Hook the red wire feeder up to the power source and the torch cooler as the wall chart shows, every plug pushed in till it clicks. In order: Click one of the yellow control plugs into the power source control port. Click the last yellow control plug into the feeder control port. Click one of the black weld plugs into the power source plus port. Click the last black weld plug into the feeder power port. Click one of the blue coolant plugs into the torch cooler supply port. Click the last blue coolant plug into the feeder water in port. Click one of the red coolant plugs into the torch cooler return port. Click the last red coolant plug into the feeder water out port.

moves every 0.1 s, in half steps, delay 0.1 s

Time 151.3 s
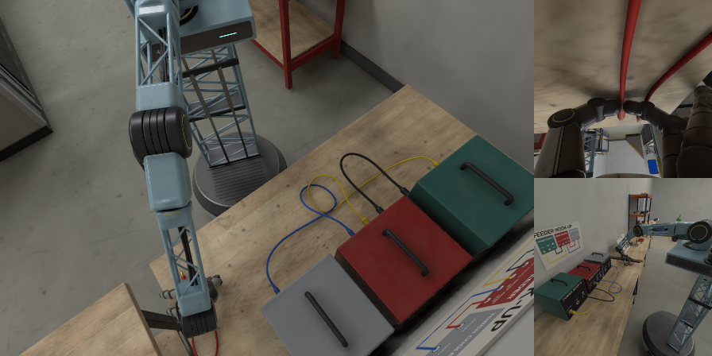C562 R416770296470585542412491454002t500485659i530616664m500510660r470613666e430635354

R494420511500482488500i500499500m500487492r500497502
R502414509502470482500t500509495i500499501m500486492
R518418504501458476500i500495503m500485491r500496502
R534428503500448469500t500510494m500485491r500497502e476388507
R546442505500442467500t500509495i500498501m500488493r500497502e474406509
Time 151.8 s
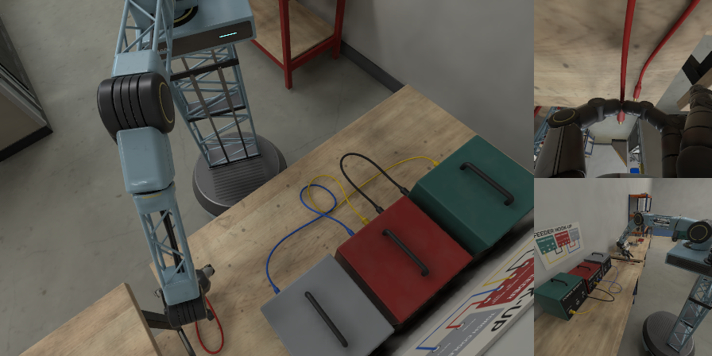C562 R416752298473589536422501438000t500487657i530611668m500505658r470608669e429607353

R553460509500442469500i500497502m500487493r500497502e477420514
R559474512498442471500t500509495i500496502m500487492r500497502e481434512
R558484516495440473500t500510494m500486491r500497502e478446510
R556492517495440474500i500496502m500485491r500497502
R551496519493438474500i500496502r500496502
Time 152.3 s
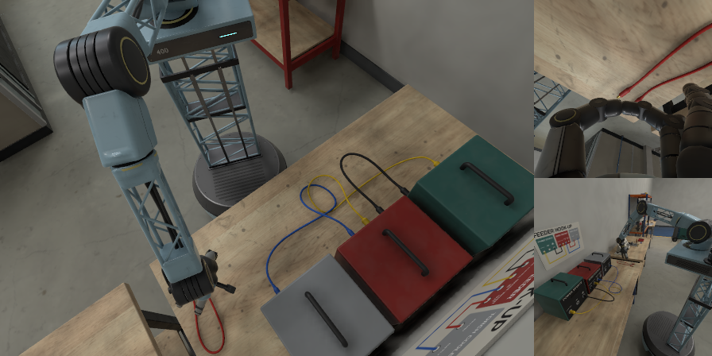C562 R430743300481596523465515408000t500488657i530603672m500505658r470604672e424588356

R551498519493438476500t500506496i500491504m500491494r500491504
R549500520492438478500t500502498i500491504m500497498r500491504
R549500520490438480500t500499500i500491504m500501501r500492504
R545500521488438481500t500498499i500502499m500501500r500502499
R544500523487438483500i500509496m500501500r500509495
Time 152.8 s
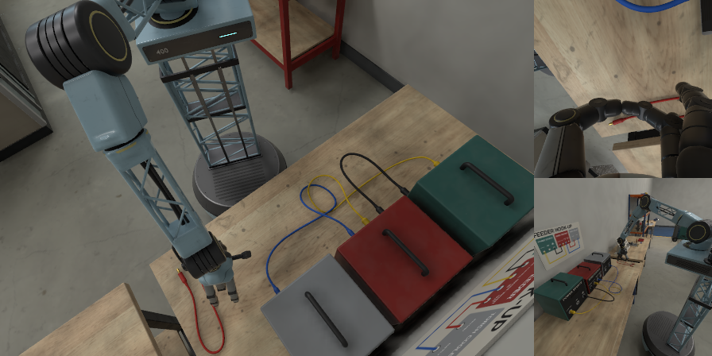C562 R443742304492599509521510403000t500487657i530594676m500507659r470594677e418579359

R544498525485438485500t500500499i500513494r500512493e476478507
R544500525484436487500t500504498i500512494m500495497r500512494
R544500525482436488500t500509495i500506496m500487492r500507497
R546500524482436490500t500512493i500498501m500482488r500498501
R549500522481438492500t500508496i500492505m500489493r500492505
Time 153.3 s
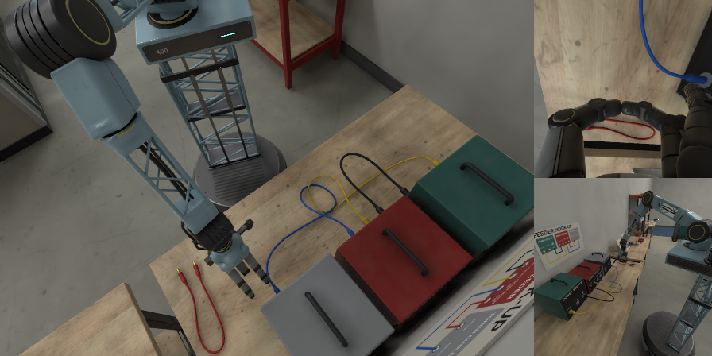C562 R454742310504600494570493429000t500487656i530607670m500506658r470608670e415574361

R551500519479438494500t500503498i500492505m500495497r500492505
R552500517479440494500t500499500i500491504m500501500r500491504
R551498512478448496500t500497501i500494503m500503501r500495502
R543500511480456498500i500501499m500503501r500501499
R541500510482460498500i500508496r500508496
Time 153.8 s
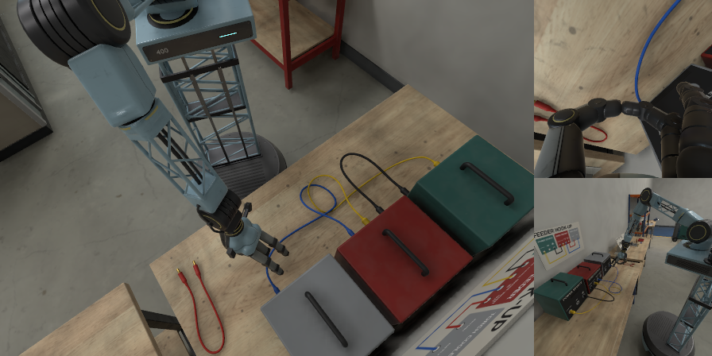C562 R467742314516597482595480476000t500486656i530596676m500507658r470596676e425569363

R541500510484462501500t500503498i500511494m500495497r500511494
R539498508484464501500t500509495m500486492r500507496e612496531
R541500508482464500500t500499501i500522484m500503502r500522485e602500531
R547502510477460501500t500500502m500503503e600510531
R558506514473452505500e601516533
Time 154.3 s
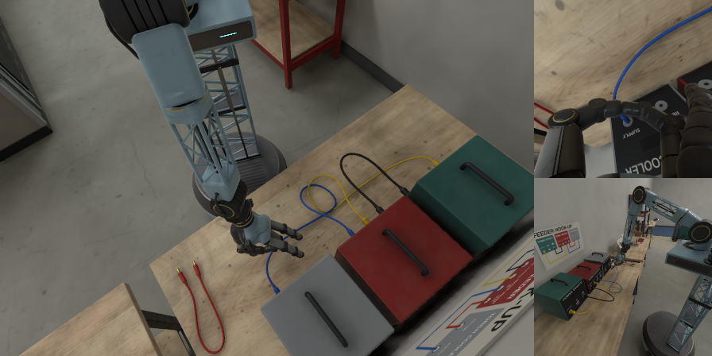C562 R478742316524594474597478512000t500487656i530610668m500506657r470610668e451567369

R570516518468448506500t500502501e601528533
R574532517466446505500t500503500e598548528
R562548508473458505500t500502498i500499502m500495497r500500499e591564523
R545558499481474504500t500507494i500496504m500487491r500497503e571570512
R526552495489488502500t500511492i500493506m500481487r500493506e546560505
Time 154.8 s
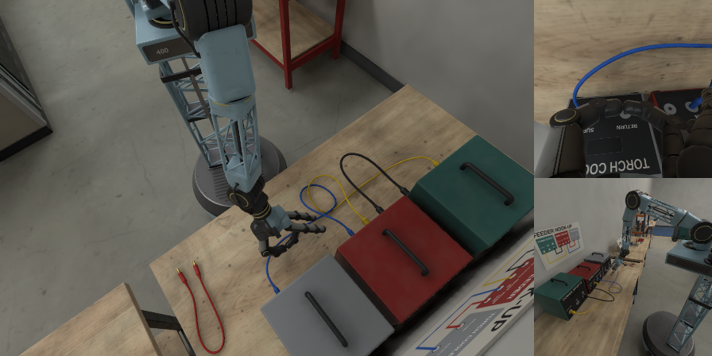C562 R494748319534587464583490555000t500488658i530624657m500509660r470623659e474576376

R511540496t500507496i500492506m500488493r500489508
R501522496t500502499i500492506m500495497
R500510500t500498501i500492506m500501501r500492506
R500502500t500497501i500492505m500503501r500492505
Ri500492505r500497502
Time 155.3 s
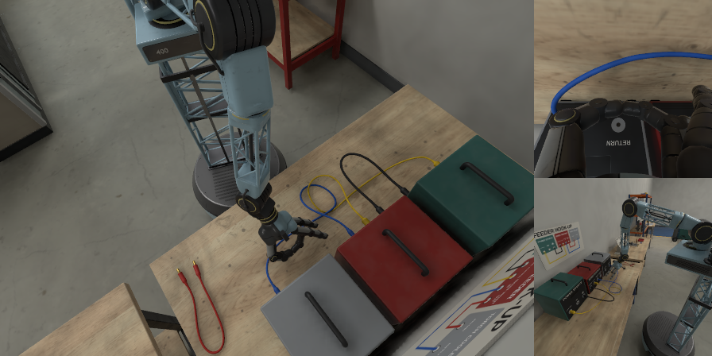C562 R497756318535586462580493560000t500488656i530614666m500507658r470610668e480586376

Rt500499500i500494504m500500499r500503498
Rt500505497i500499501m500491495r500504497
Rt500511494i500498501m500483489
R498492502t500511493i500498501m500483489r500501499
R493472507t500503497i500505497m500494495r500506496
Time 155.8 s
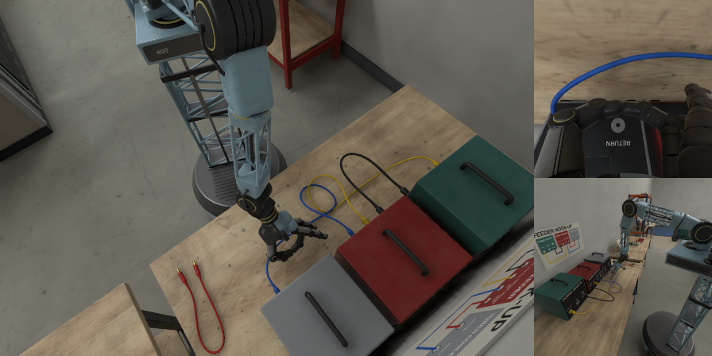C562 R497756318535586462580493560000t500488656i530606670m500506657r470609669e480586376

R479448512504506499500t500491501i500514491m500510501r500512491
R458430516515520497500t500485502i500516489m500518503r500513490
R439430510524536495500i500514489m500518504r500510492
R433452499527546495500t500492502m500511503
R436476491529548496500m500503501r500502498e392458470
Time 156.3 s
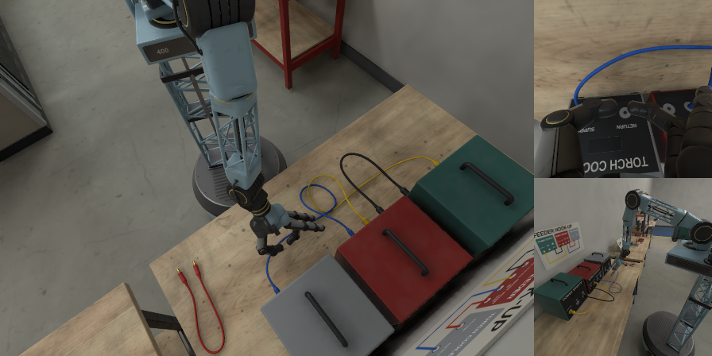C562 R490744321532588465587487548019t500478657i530621660m500520659r470623659e470571376

R441490488531552496500t500500501
R438494485533560497500m500499500
R432498484535568497500t500501500r500503498
R428502481535576499500t500501500m500499500
R431504480535584501500r500502498
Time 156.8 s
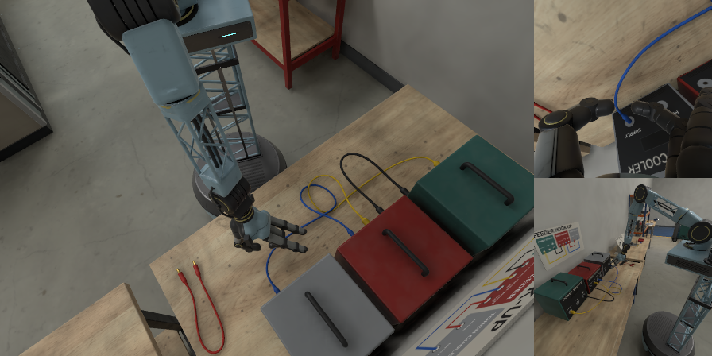C562 R474741319520595476598478497024t500475658i530623658m500523660r470623659e443565368

R432506482534588505500t500501500m500499500
R432504482531588506500t500501500m500499500
R434504483529588510500t500501500m500499500e488518489
R434504483526590513500e506522491
R436504483523590517500
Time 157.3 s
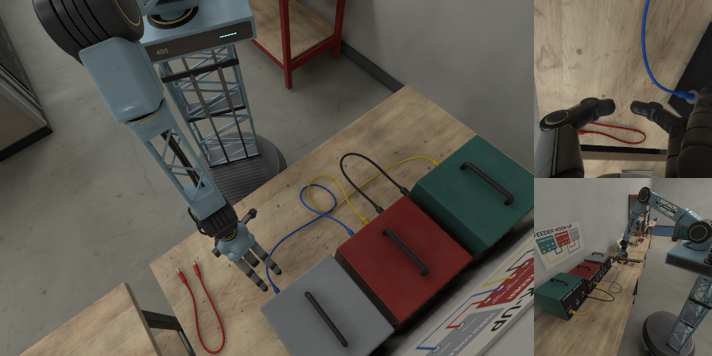C562 R456742314505600494567492426022t500476658i530623658m500521660r470625656e429569363

R436506483520590520500
R436504483517588526500
R434504483514588529500
R432504482512586531500
R428506481509586535500
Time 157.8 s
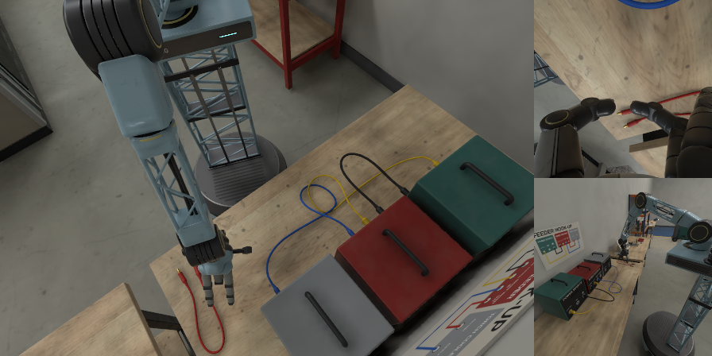C562 R440743311489598514494513401021t500476658i530623658m500521660r470625657e437577362

R424510481507584538500
R424516481504582540500
R426534481504576542500
R430552482502570541500
R447568487502552531500
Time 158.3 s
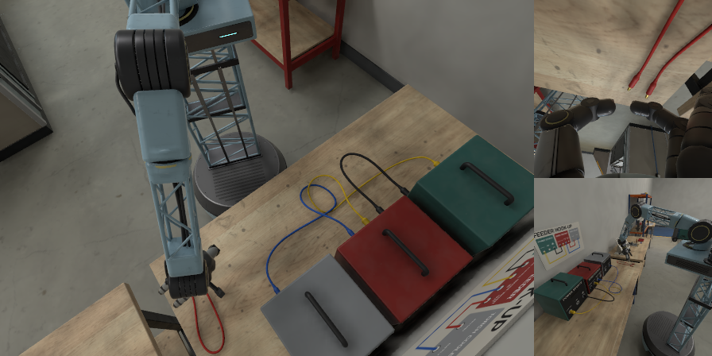C562 R421746306476591533426505433021t500476658i530623658m500521660r470625657e445595358

R471570492500530518500
R488558500498510508500
R496540501
R498520500
hold
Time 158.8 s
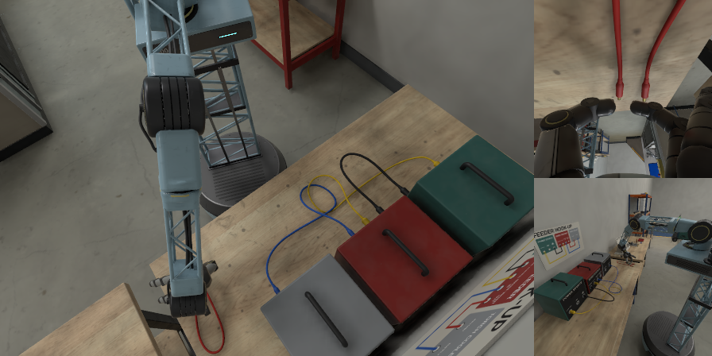C562 R414761305472587540411493454021t500476658i530623658m500521660r470625657e445616356

R500500498500500500500
hold
hold
R504514503502492502500
R505530503504486503500
